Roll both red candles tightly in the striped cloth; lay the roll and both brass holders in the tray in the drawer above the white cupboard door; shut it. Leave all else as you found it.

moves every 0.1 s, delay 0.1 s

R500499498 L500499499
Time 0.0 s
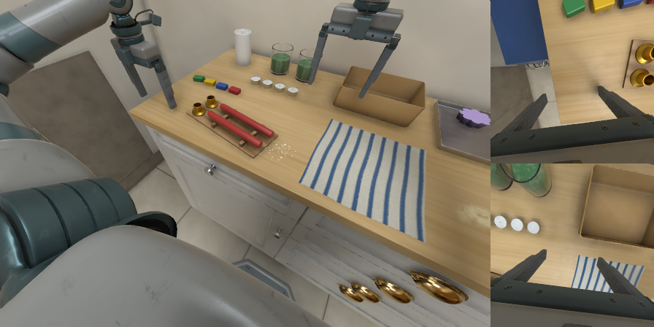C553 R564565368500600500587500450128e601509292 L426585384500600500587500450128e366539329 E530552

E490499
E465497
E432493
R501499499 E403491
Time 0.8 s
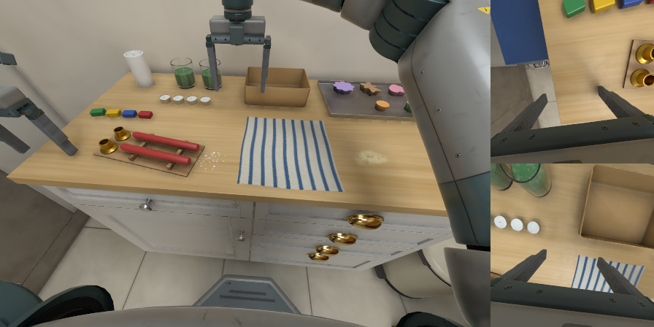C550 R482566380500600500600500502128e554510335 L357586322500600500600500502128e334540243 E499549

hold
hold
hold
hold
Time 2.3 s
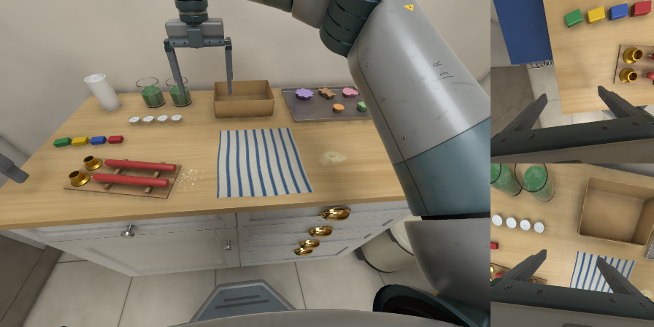C549 R471564378500600500600500510128e546508339 L351584311500600500599500510128e334539231 E494549

R501473499e497476500 L501473499e500473501
R501474499e497476500 L502473499e500473501
R501474499e497476500 L501473499e500473501
R501477499e498478501 L501477499e500474501
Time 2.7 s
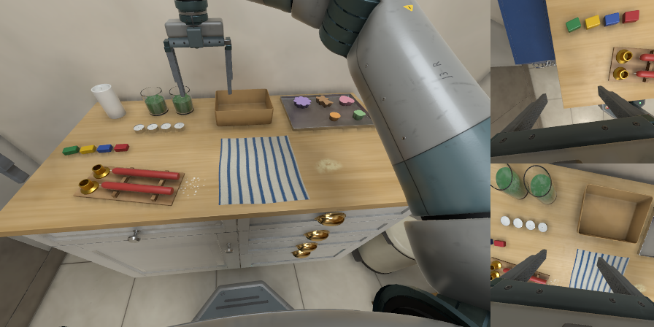C549 R471565378500600500600500510128e546508339 L351584311500600500599500510128e334539231 E494549

R502484498e498483502 L501484499e500479500
hold
hold
hold
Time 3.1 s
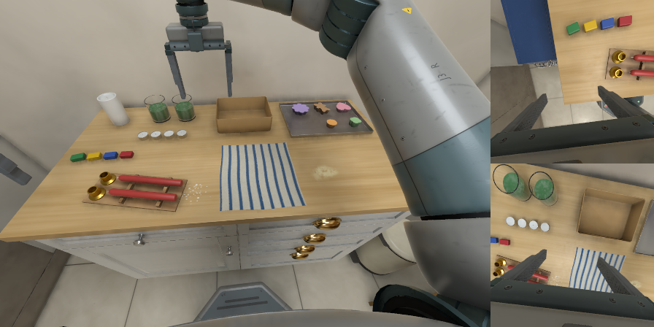C549 R471567378500600500600500510128e546511339 L351586311500600500600500510128e334540231 E494549

hold
R501498499
R501498499
B499498503
B497491514
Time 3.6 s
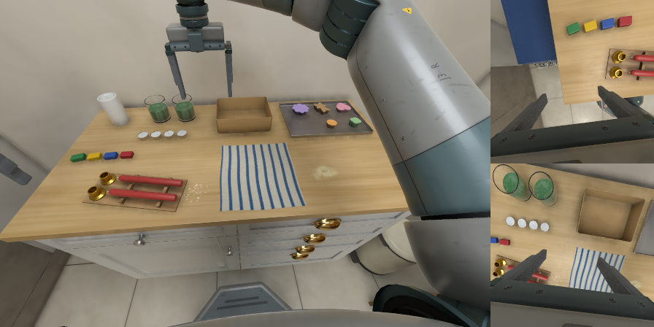C549 R471566378500600500600500510128e546510339 L351586311500600500600500510128e334540230 E494549

B494480530
B491469547
B488460559
B486454567
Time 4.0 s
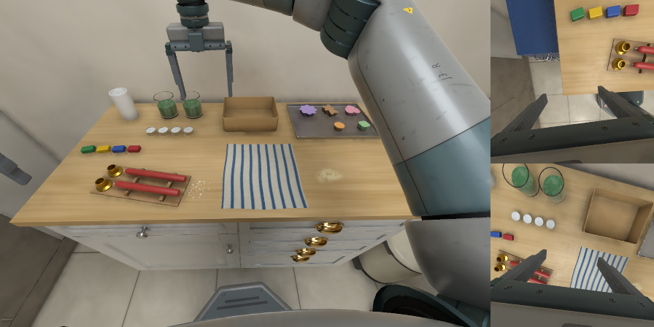C549 R472566378500600500600500510128e547510339 L351586311500600500600500510128e337540225 E494549

B486452570
B487454569
B489458564
B490465554
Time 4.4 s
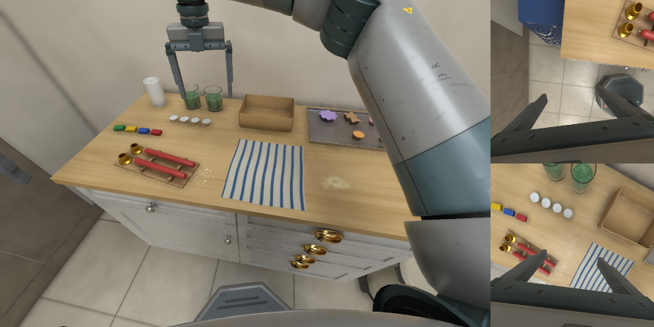C549 R471566378500600500600500510128e545511340 L351586311500600500600500510128e335540227 E494549

B492474540
B495485523
hold
hold
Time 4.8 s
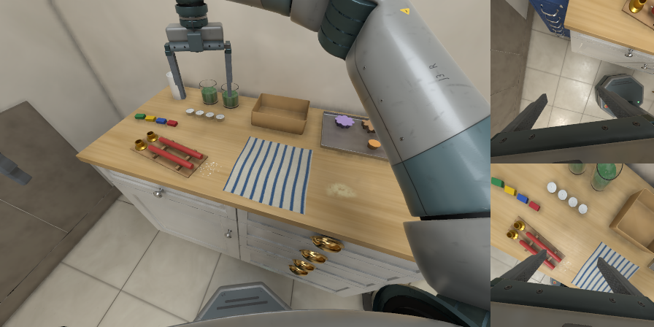C549 R471566379500600500600500510128e545511340 L350586311500600500600500510128e333540231 E494549

hold
hold
hold
hold
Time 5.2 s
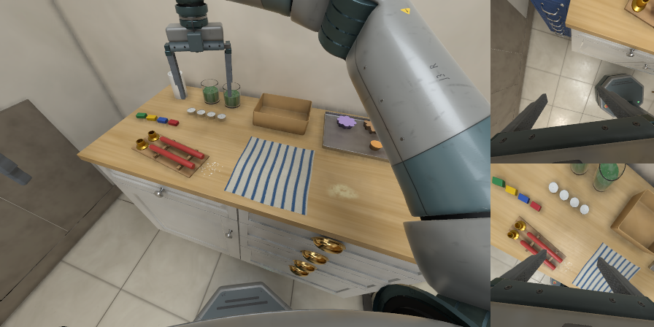C549 R471566378500600500600500510128e547510339 L351586311500600500599500510128e334540230 E494549

hold
hold
hold
hold
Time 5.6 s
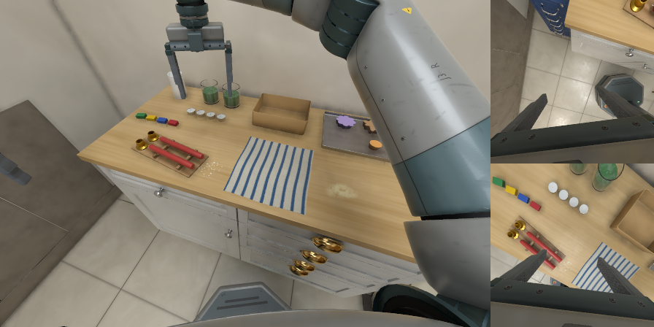C549 R471566378500600500600500510128e546510339 L351586311500600500599500510128e334540230 E494549

hold
R497502497500508500494 L511498504500493500487
R492505497500515500488 L521499510500486500474
R488507496500521500500 L529499515500480500500
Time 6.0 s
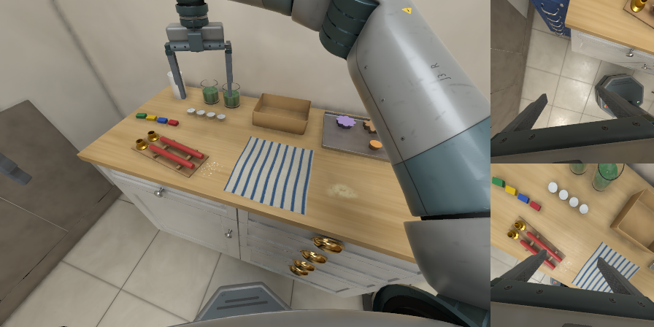C549 R471567378500600500600500505116e545511339 L352586312500600500599500514105e334539232 E494549

R488507496500523500493 L530499516500479500487
R488507495500523500500 L530498516500479500500
R488507495500523500494 L530498515500479500488
R488507495501523500500 L531499516500479500500
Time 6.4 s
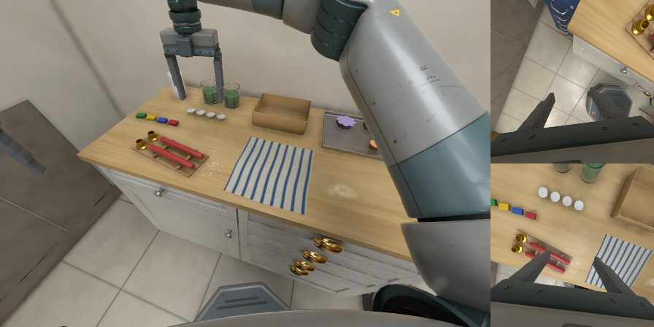C549 R466570377501600499598499478103e541511338 L362586318500600500592500538077e335532239 E494549

R488507495501523501494 L531499516501479500487e507479523
R488507496501523501500 L531499516501479500500
R488507495500522501494 L530498516501479500487
R488507495500522500500 L530499516500479500500
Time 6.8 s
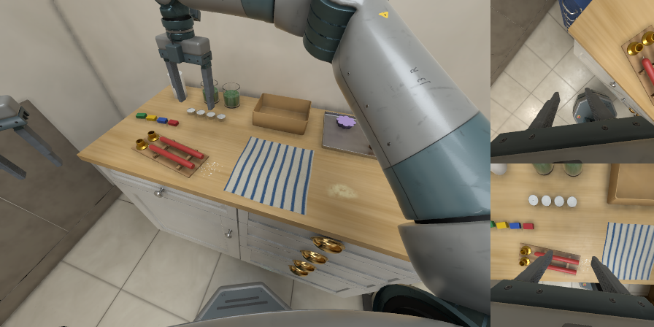C549 R461573376500600500588500452091e537512338 L373586324500600500580500561052e338525248 E494549

R488507496500522500493 L530499516500479500491
R488507496500523500500 L530499516500479500500
R488507496500523500494 L530500516501479500500
R488507495500523500500 L531503515501482500500
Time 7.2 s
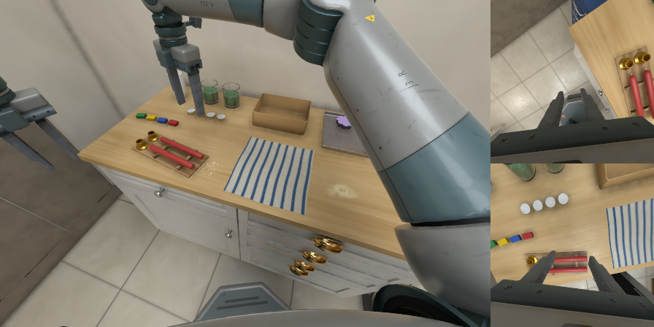C549 R457575375500600500571499430078e533513337 L383586330499600499562501579042e342519257 E494549

R488507495500523500494 L530505515501487499500
R488508495501523500500 L523505511500492499500
R489508496501523501494 L514502507
R488508496501522501500e485502496 L507500502
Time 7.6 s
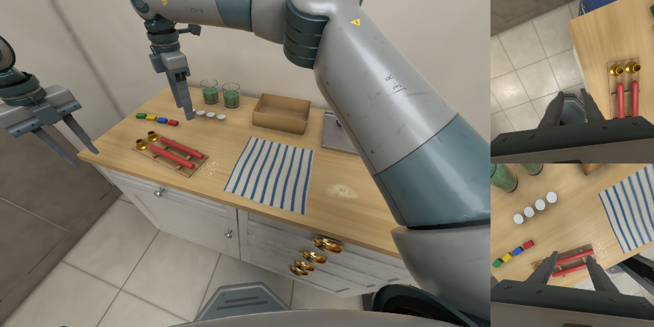C549 R452578373501600500549499413066e528513336 L391588334500600499549501587042e345517264 E494549

R489508495500522501494 L503499500
R489508496500522500500
R489509496500523500493
R490510496500523500500
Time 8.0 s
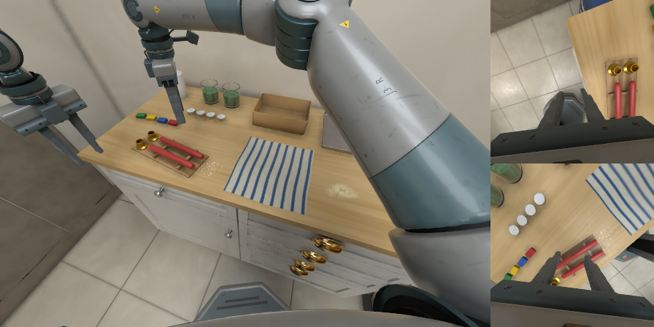C549 R448581372500600500524500403053e524514334 L392588335500600500548500588042e345516265 E494549

R491510496500523500494
R491510496500523500500
R491511496501523500495
R492512497501523500500
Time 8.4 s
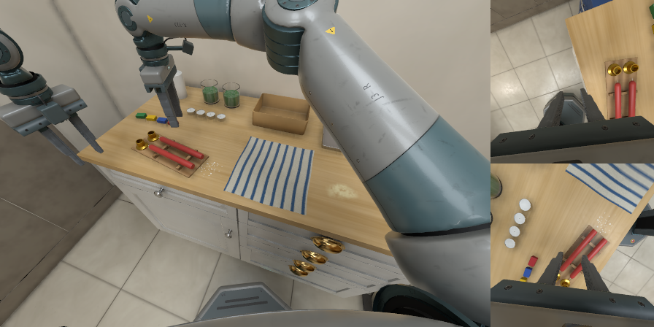C549 R444585371501600500496500400042e520516333 L392588335500600500548500588042e345516265 E494549

R492512496500522501500
R493513497500522501500
R495514497500522500500
R497519498501519500500
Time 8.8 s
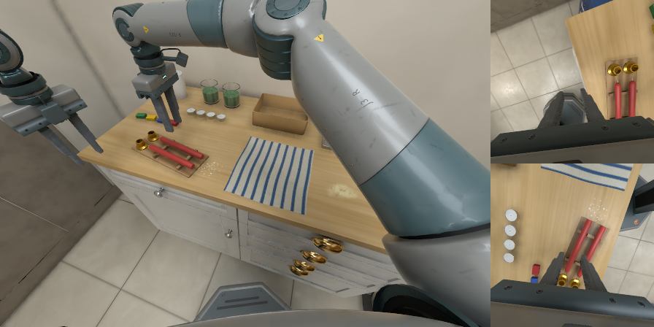C549 R441590371500600500469500405042e517518333 L392588335500600500548500588042e345516265 E494549

R498522498500515500500
R499520498500509500500
R500513498500505500500
hold
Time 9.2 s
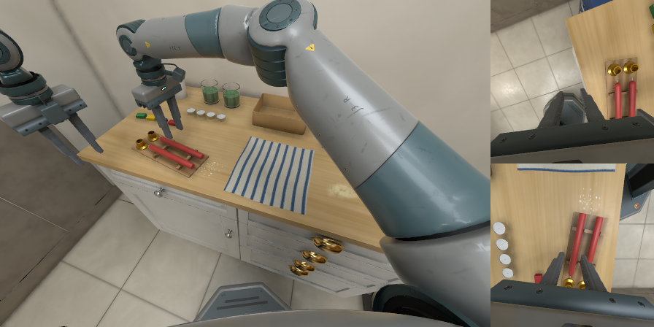C549 R440597370501600499453500412042e516521333 L392588335500600500548500588042e345516265 E494549

hold
hold
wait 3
R503498498 L502498498
hold
